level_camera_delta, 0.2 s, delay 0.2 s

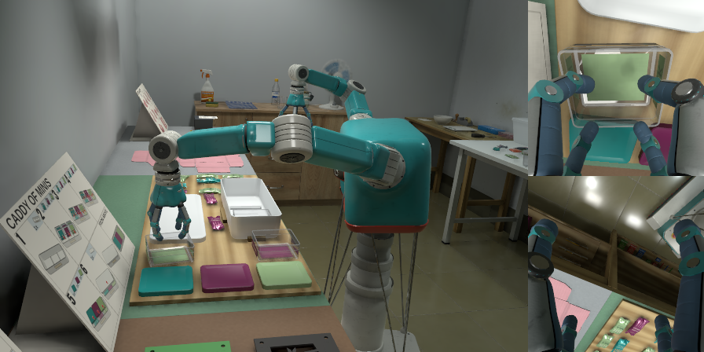R 151 330 1868, -1 100 0, -12 0 -99, 126, tips 0 -73 123, 72 0 123, 0 72 123, -72 0 123. L -211 459 981, 1 100 0, 43 0 90, 58, tips 0 36 123, 35 0 123, 0 -35 123, -35 0 123. Base. Camera 1323, 2 30 95, 100 -5 0

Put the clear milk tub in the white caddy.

R500500500 L498525502500498502501t500500500i500500500m500499500r499500499 B500500500
